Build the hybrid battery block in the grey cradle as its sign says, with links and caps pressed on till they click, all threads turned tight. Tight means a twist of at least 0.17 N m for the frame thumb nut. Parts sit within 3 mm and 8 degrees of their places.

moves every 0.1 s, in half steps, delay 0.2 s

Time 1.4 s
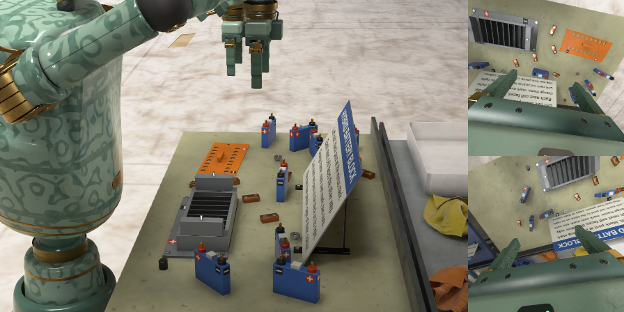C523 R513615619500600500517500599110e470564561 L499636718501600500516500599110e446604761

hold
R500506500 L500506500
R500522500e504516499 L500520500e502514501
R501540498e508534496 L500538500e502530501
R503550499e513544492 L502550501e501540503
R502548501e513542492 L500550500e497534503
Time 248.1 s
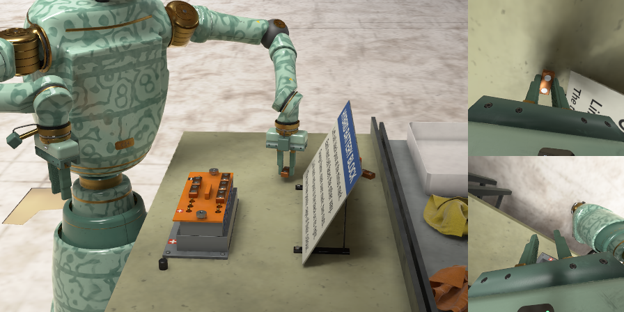C523 R405674605500600500435500576031e335620620 L535717733500600500596500472021e529633799

L451442388500494500500
L445446387500494500500
L442450389500494500500e514506388
L436454391500494500500
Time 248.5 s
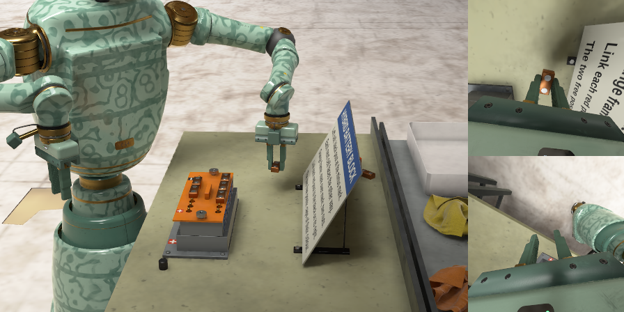C523 R405674605500600500435500576031e335620620 L525705710500600500597500477021e533637780

L430458393500492500500
L422464396498492501500
L419466398498494501500
L412472403500494500500
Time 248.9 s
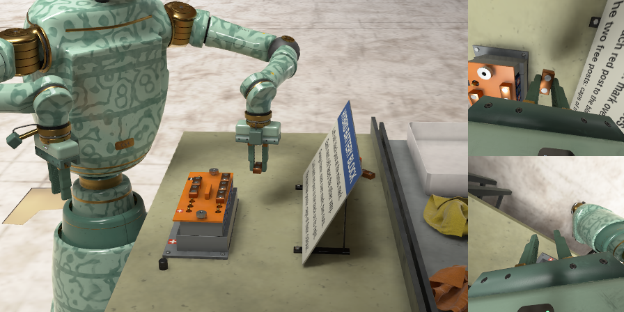C523 R405674605500600500435500576031e335620620 L511696687500600501598500482021e533637755

L409476405499492498500
L402482410497492500500
L400488414498492501500
L402498422498494501500
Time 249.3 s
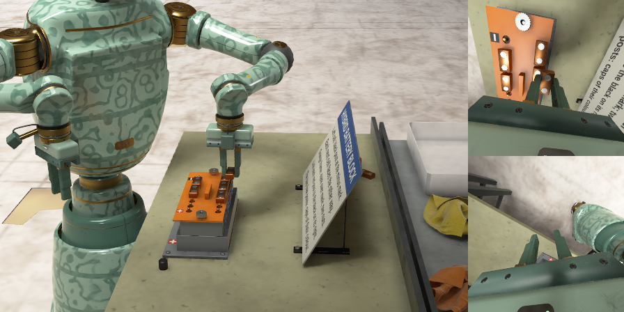C523 R405674605500600500435500576031e335620620 L492692667500600500599500487021e524634730

L410510431498494501500
L438524453
L468532476
L491522494
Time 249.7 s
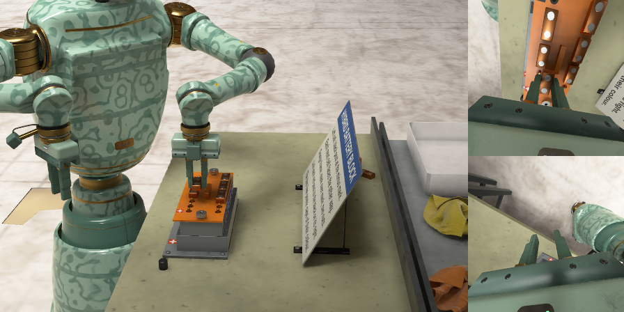C523 R405674605500600500435500576031e335620620 L474694652500600501600500491021e511635713

L498508501
hold
hold
hold
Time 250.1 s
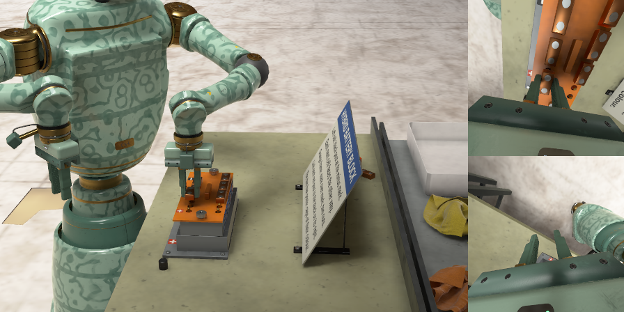C523 R405674605500600500435500576031e335620620 L473697651500600500600500491021e510637713

Le498506501
L501498502
hold
hold
L500498503
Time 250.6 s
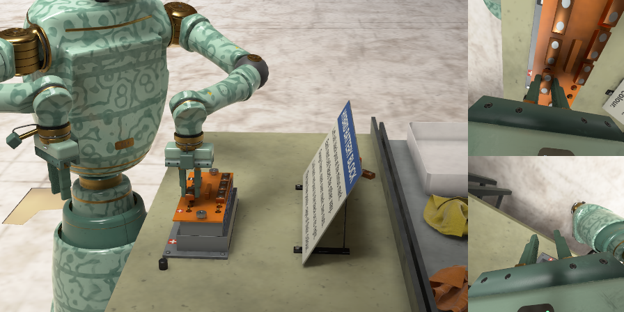C523 R405674605500600500435500576031e334620620 L473697651500600500600500491021e510638713

hold
hold
L500502500502498499500
L499508498
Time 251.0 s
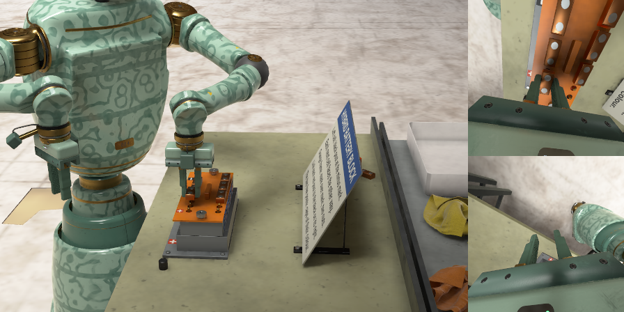C523 R405674605500600500435500576031e334620620 L473697652500600500600500491021e510638713

L499510498499498498500
L500508500499498498500
L500508500
L500508500
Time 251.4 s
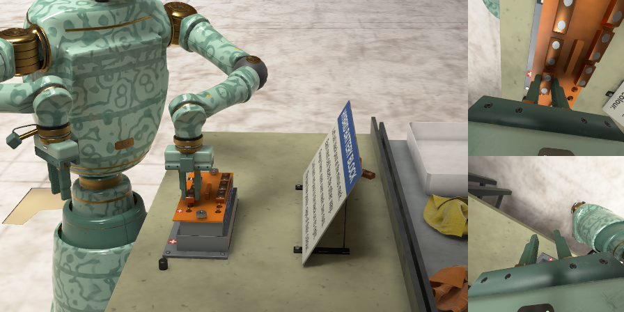C523 R405674605500600500435500576031e334620620 L473699651501600500600499492021e509639713

L498510501
L498508501
L498508501
L500508503
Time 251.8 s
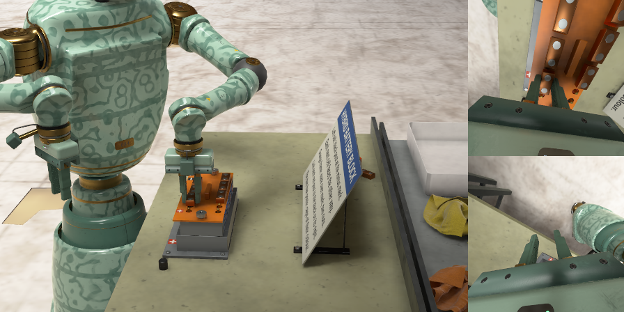C523 R405674605500600500435500576031e334620620 L473701651501600500600499493021e508640713

L500512503
L500516503
L500520503
L500524503
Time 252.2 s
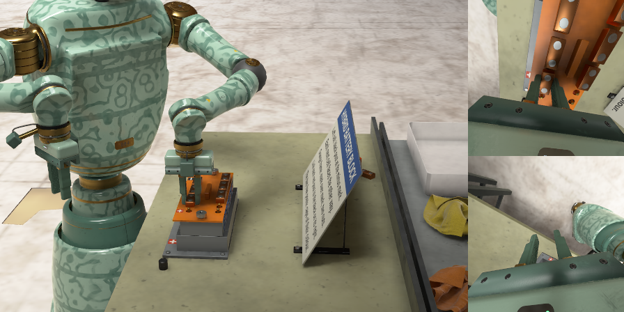C523 R405674605500600500435500576031e335620620 L473702651501600500600499493021e508641713

L500530503
L500534503
L500498500
hold
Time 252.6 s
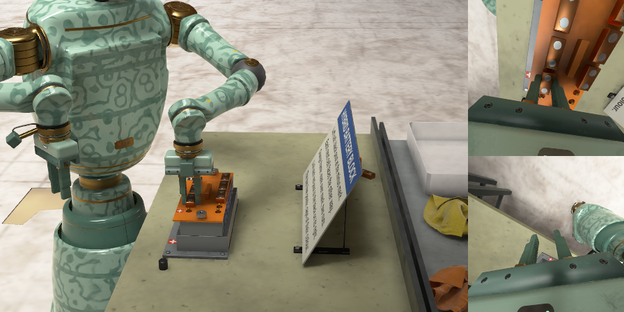C523 R405674605500600500435500576031e335620620 L473702651501600500600499493021e508641713

L498498501500500500500
hold
hold
hold
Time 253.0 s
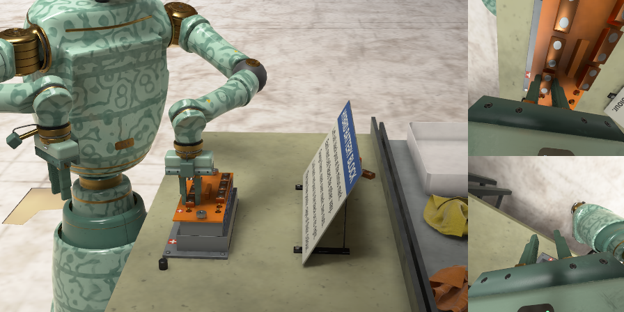C523 R405674605500600500435500576031e334620620 L473702651501600500600499493021e508641713

L500494503
L500492503
L500490503
hold
hold
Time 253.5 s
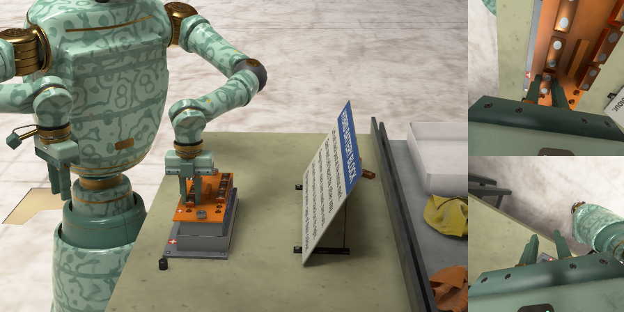C523 R405674605500600500435500576031e334620620 L473702651501600500600499493021e508641713

L500496503
hold
hold
hold
L500498503
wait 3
L500498503500500500510
hold
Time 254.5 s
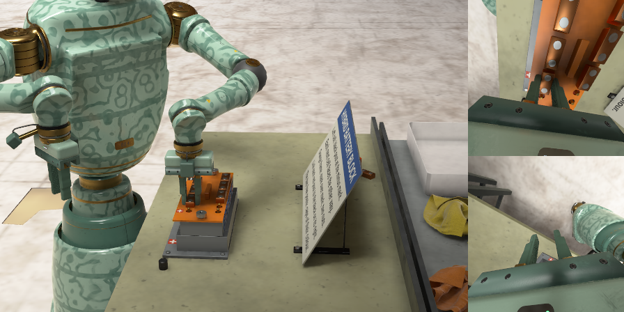C523 R405674605500600500435500576031e334620620 L473702651501600500600499493021e508641713

hold
L500500500
L500494500
L502466503
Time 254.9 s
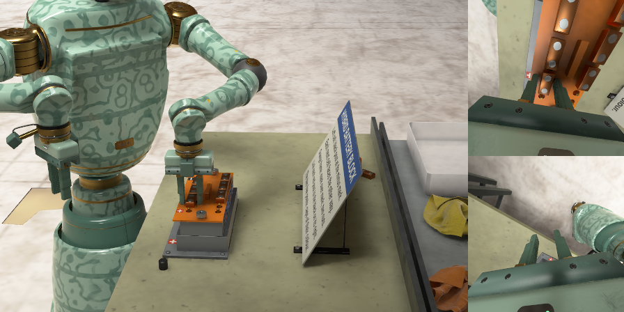C523 R405674605500600500435500576031e335620620 L473702651501600500600499493031e508641713

L503446505
L502458503e503504505
Le487548509
Le475568510
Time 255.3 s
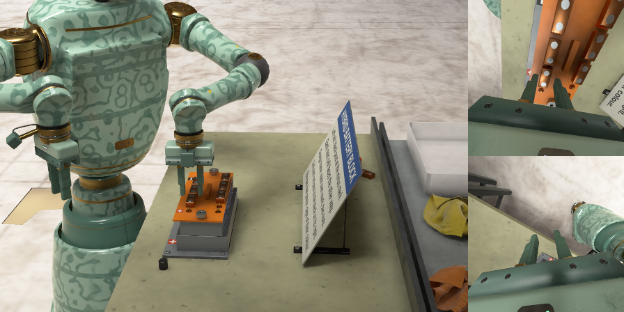C523 R405674605500600500435500576031e334620620 L473694652501600500600499493031e510638713

L500500500500498500500e470566509
Le467564509
L509490509497498500507e479550515
L536462531493492500500e525516536
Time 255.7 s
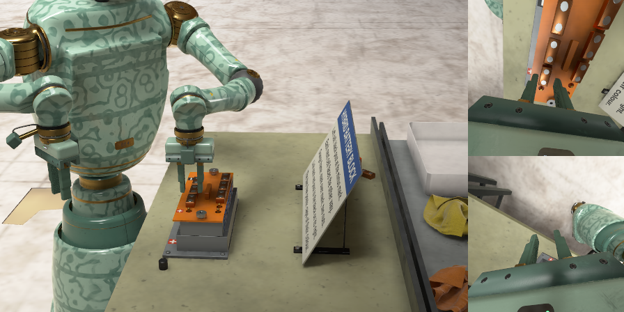C523 R405674605500600500435500576031e334620620 L473694652500600500600500493031e504651715

L565440555486486500500e571488563
L587444571483484500500e588486590
L596458582480482499500e580496610
L599470585480480499500e566502625
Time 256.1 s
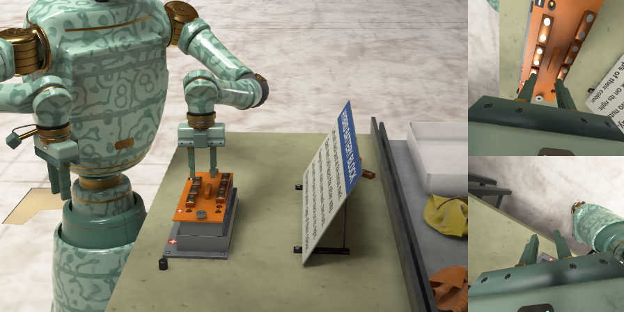C523 R405674605500600500435500576031e335620620 L485685661501600491600499501038e515653728

L601474588480480499500e551504633
L602476587479480498500e539502636
L602476587479478498500e527498640
L604474586480478497500e516492641
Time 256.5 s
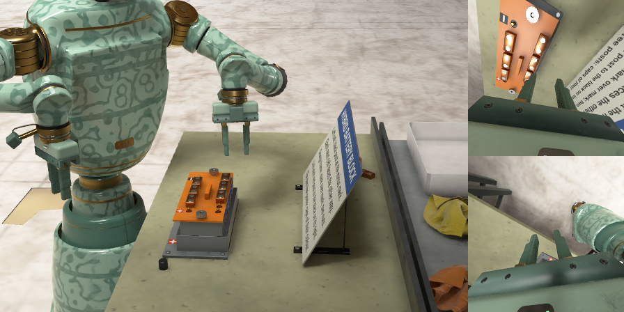C523 R405674605500600500435500576031e334620620 L506679679504597475599500515038e526654755

L604474586479480495500e504482639
L604476586481480494500e494474638
L605476587480478492500e483462636
L604474589480478492500e471462630
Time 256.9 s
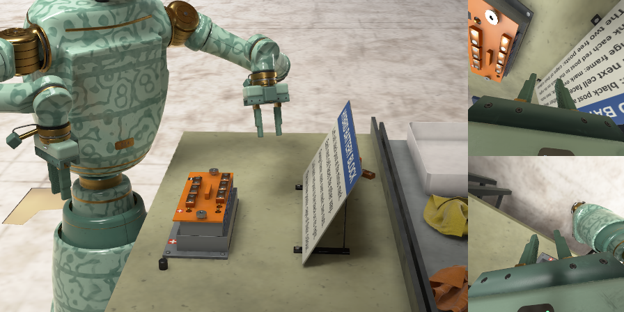C523 R405674605500600500435500576031e334620620 L528673697512592462595500530038e527651784

L604474589480480492500e462464617
L601476585481480491500e456482594
R500500500 L601476581483480490500
L603478584482478488500
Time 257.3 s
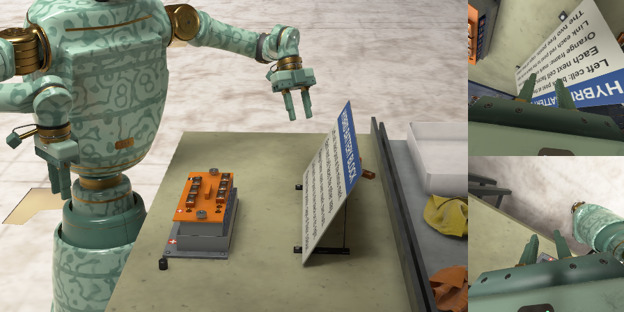C523 R405674605500600500435500576031e334620620 L549668715523584452590500543038e520644809

L606480592482478488500
L607484596482476488500
L606490592482478488500e464556494
L600510586485478489500e469556483
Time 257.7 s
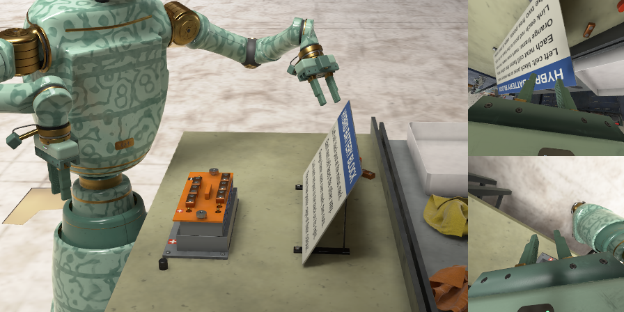C523 R405674605500600500435500576031e334620620 L571663733537575445583500555038e510653815

L587536576488480489500
L552580546491488491500
L519620516496494498500
L500638500e449570462
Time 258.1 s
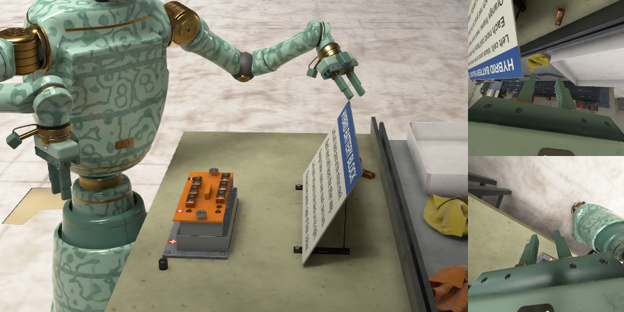C523 R405674605500600500435500576031e335620620 L588669748549566443576499565038e503664811

L495640496e453564457
L495634496500500500500e459552458
L496622498e468540464
L496592498e478528472
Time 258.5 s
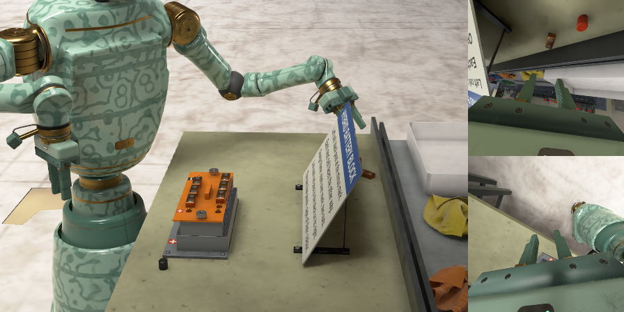C523 R405674605500600500435500576031e335620620 L588698749549566443576500565038e494677804

L496562498
L497530500
L497510500
hold
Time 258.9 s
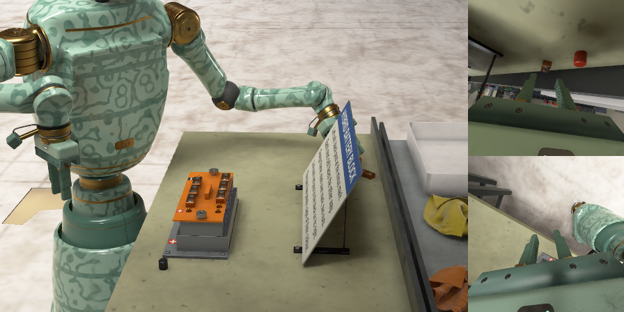C523 R405674605500600500435500576031e335620620 L588712748549566443576500565038e491681799

hold
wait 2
L512512486
L524526471500502500500
L529534465
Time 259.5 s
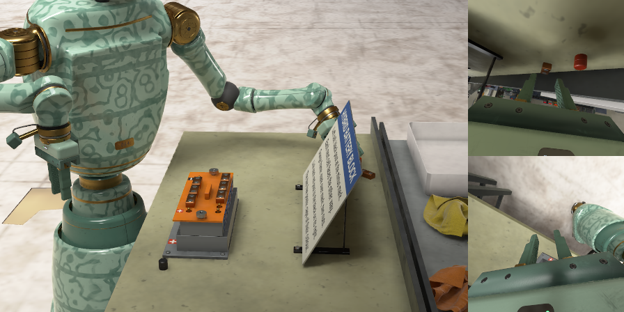C523 R405674605500600500435500576031e335620620 L588713748549566443576500565038e492681798

L526534467500502500500
L520528473
L515520480
L509514489
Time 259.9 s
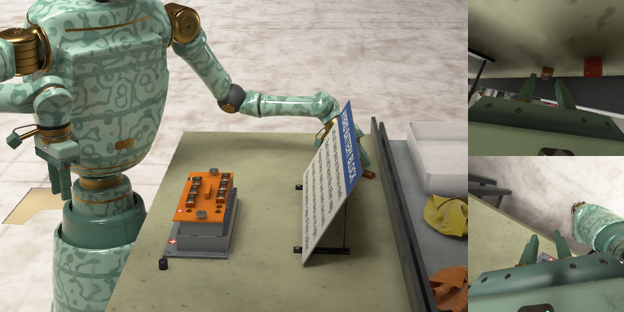C523 R405674605500600500435500576031e335620620 L594720741548566442577500564038e497681791

L505508494
hold
hold
hold
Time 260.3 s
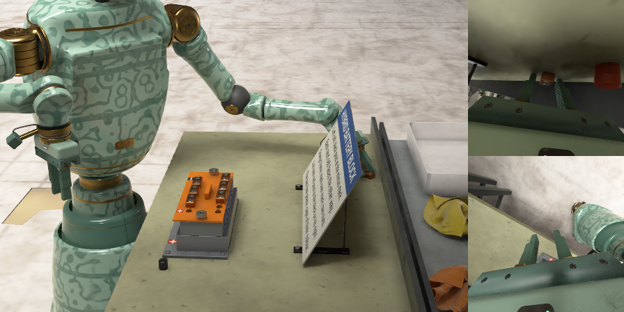C523 R405674605500600500435500576031e335620620 L596722739548566443577500564038e499681788

L500500500500500500462
hold
hold
hold
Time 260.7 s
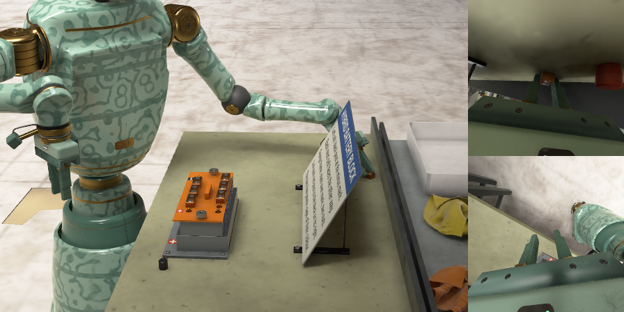C523 R405674605500600500435500576031e335620620 L596722739548566443577500564021e499681788

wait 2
L489482512
L478464525
L470444538e471500545
L463430545
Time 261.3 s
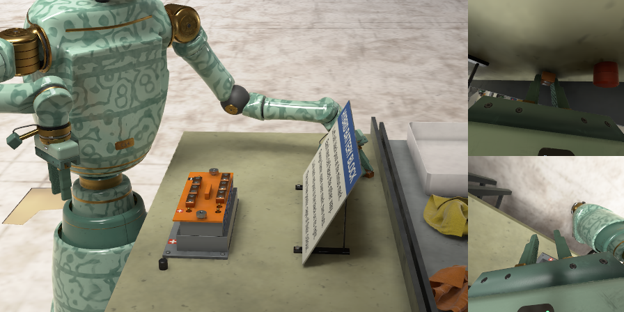C523 R405674605500600500435500576031e335620620 L594719741548566443576500564021e497681792

L463410534
L458394517
L428408509e458492551
L394436509
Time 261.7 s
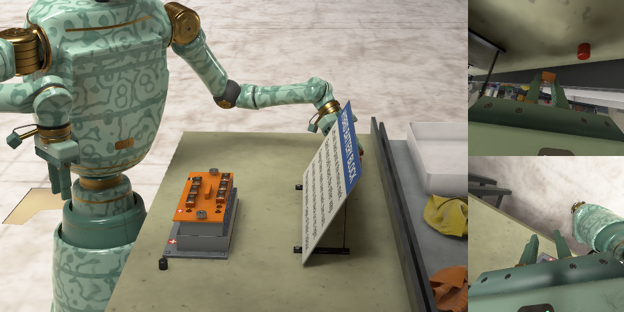C523 R405674605500600500435500576031e335620620 L586702748548566443576500565021e491678803

L375470502497500500500
L369494491
L376512470e394524496
L385524444e401530470
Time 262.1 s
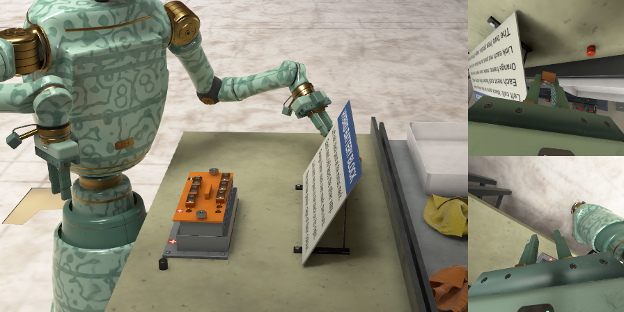C523 R405674605500600500435500576031e335620620 L562695748549566443576500565021e473680812

L400536421e416536446
L417542407e429536430
L434548395e443536415
L447550390e453530408
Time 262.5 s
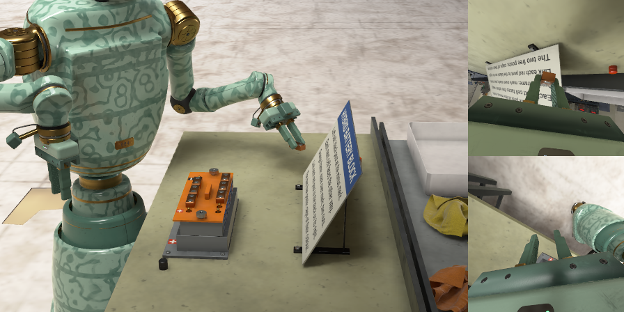C523 R405674605500600500435500576031e335620620 L541702733549566443576500565021e455687801

L457550391
L468546398
L477540421
L485536447e498504472
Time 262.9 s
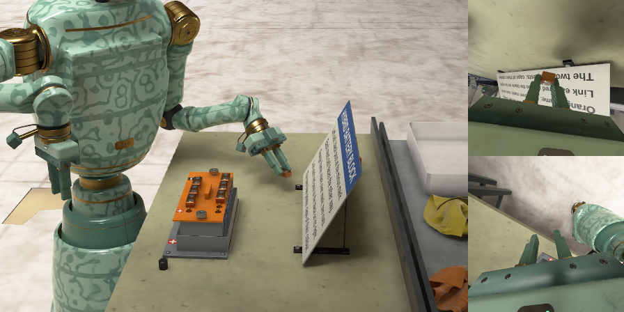C523 R405674605500600500435500576031e335620620 L532713710548566443577500564021e447692783

L494534477e513500508
L499532496e513498518
L500520503e506498513
hold
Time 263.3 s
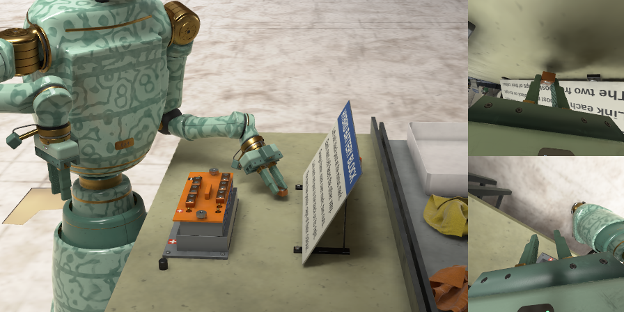C523 R405674605500600500435500576031e335620620 L530721703548566442577500564021e447693781

hold
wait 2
L500502500
L500506500
L500508500
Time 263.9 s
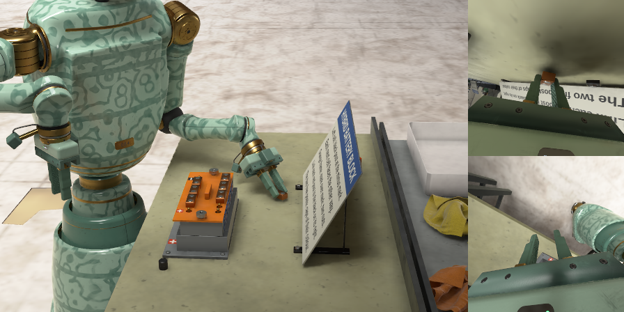C523 R405674605500600500435500576031e335620620 L530722703548566442577500564021e447693781

L498508501
L498508501
L498510501
L498498501
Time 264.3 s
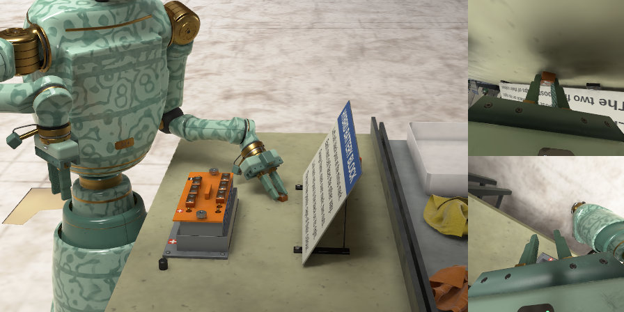C523 R405674605500600500435500576031e335620620 L530723703548566442577500564021e448693782

hold
hold
hold
hold
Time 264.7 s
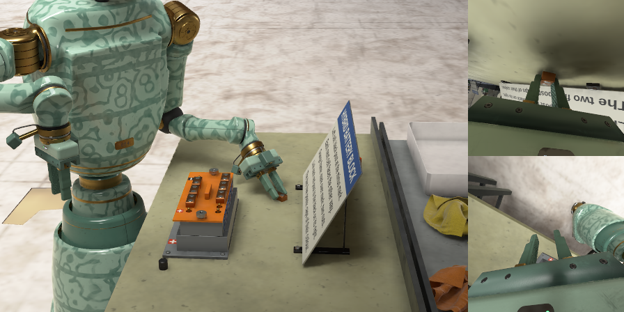C523 R405674605500600500435500576031e335620620 L530723703548566442577500564021e447693782

hold
L501500502500500500517
hold
hold
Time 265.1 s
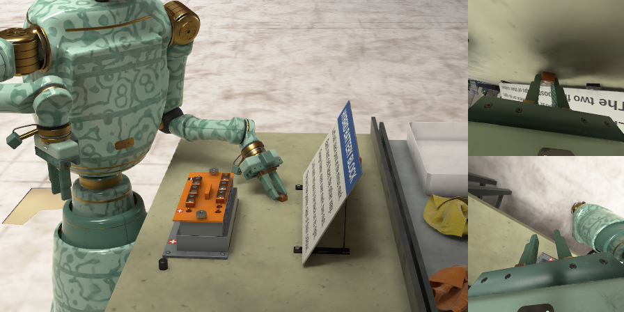C523 R405674605500600500435500576031e335620620 L530723703548566442577500564038e448693782

hold
L498490501501500502500
L498472501505500504500
L500466500512500511500
L500476497525500522500
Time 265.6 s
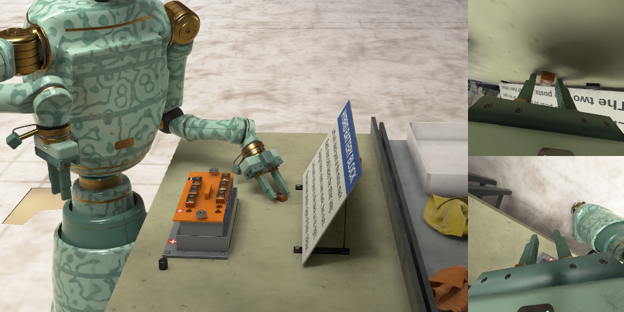C523 R405674605500600500435500576031e335620620 L530722704548567443577500564038e448693781

L500488497536500531500
L500494500541500535500
L500494503542500536500
L498494501544500538500
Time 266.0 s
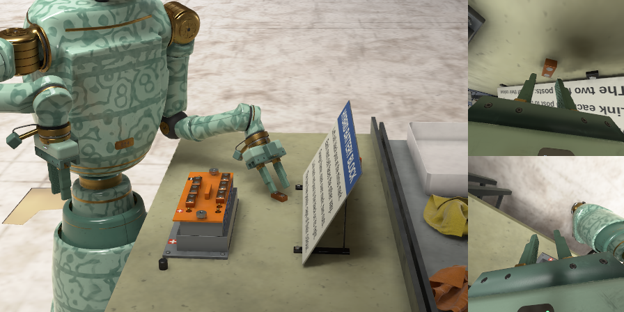C523 R405674605500600500435500576031e335620620 L530718703536583458576500565038e456694765

L497492500542502536500e547472382
L498490501540502533500e539466395
L500490503533500526500
L498492501524500517500
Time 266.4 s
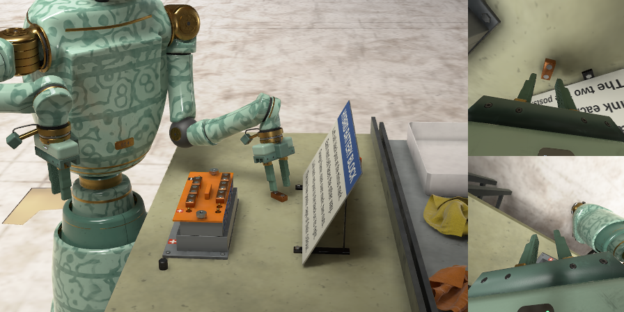C523 R405674605500600500435500576031e335620620 L530716704512598485576501564038e465690742

L498496501515500511500
L498498501
hold
hold
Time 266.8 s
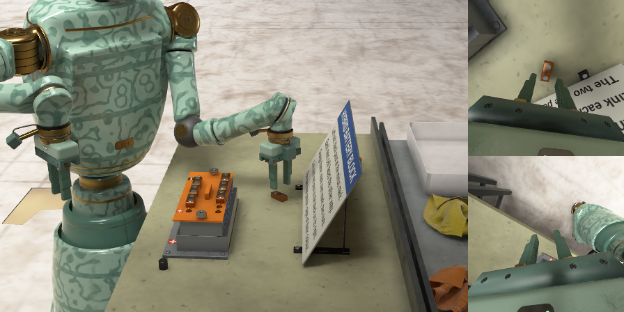C523 R405674605500600500435500576031e335620620 L530715704500600500576500565038e467685732

hold
L498518504500502500500
L496536508
L496542508
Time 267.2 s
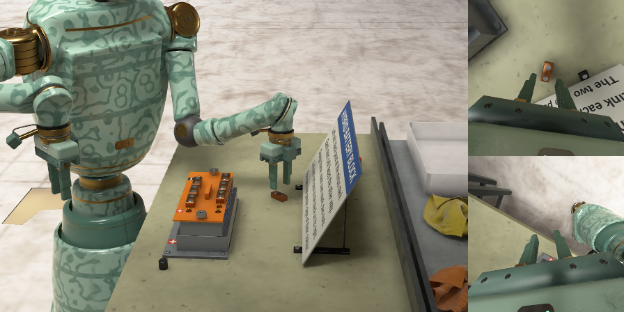C523 R405674605500600500435500576031e335620620 L529716704500600500576500564038e467685733

L499536506
L500524503
L500514500
hold
